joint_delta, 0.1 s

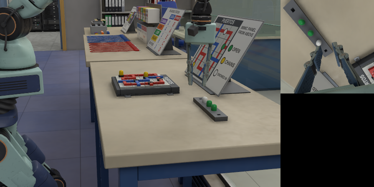R joints 28 48 0 68 0 66 -83, 573 -287 944, -1 2 -100, -81 58 2, 32. Torso joints 350. Base. Camera -74 -1249 1217, 40 88 -27, 91 -42 0

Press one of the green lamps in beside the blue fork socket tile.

R525556493421503519499500 B500500500
